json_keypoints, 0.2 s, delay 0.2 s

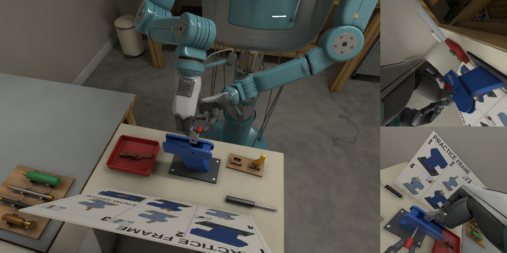R 517 -132 196, 5 -1 -100, 100 -6 5, 2, tips 15 33 124, 16 55 126, 6 45 63. L 443 -120 112, 100 -5 0, 5 100 0, 4, tips 16 -33 124, 16 -60 125, 7 -44 65. Base. Camera 841 -32 636, -59 -18 -78, -24 97 -3
{"right": {"points": [510.7, -131.8, 315.5, 505.8, -131.8, 195.1, 527.3, -133.1, 196.2], "thumb": [15.1, 33.5, 123.9], "index": [16.3, 55.3, 125.7], "middle": [6.3, 44.8, 62.7]}, "left": {"points": [322.9, -113.9, 111.9, 443.4, -107.9, 111.8, 442.2, -131.6, 111.9], "thumb": [15.5, -33.2, 124.1], "index": [15.7, -59.8, 125.3], "middle": [6.7, -44.1, 65.0]}, "base": [0.0, 0.0, 0.000]}

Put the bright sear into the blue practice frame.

{"right": {"points": [508.4, -138.0, 306.7, 507.3, -132.6, 186.4, 527.3, -133.9, 187.8], "thumb": [16.6, 43.7, 120.9], "index": [18.0, 44.7, 121.8], "middle": [6.3, 44.7, 62.5]}, "left": {"points": [323.0, -113.8, 111.9, 443.3, -109.6, 111.8, 442.4, -129.6, 111.9], "thumb": [16.4, -39.4, 122.3], "index": [16.5, -54.2, 123.6], "middle": [6.6, -44.2, 64.5]}}
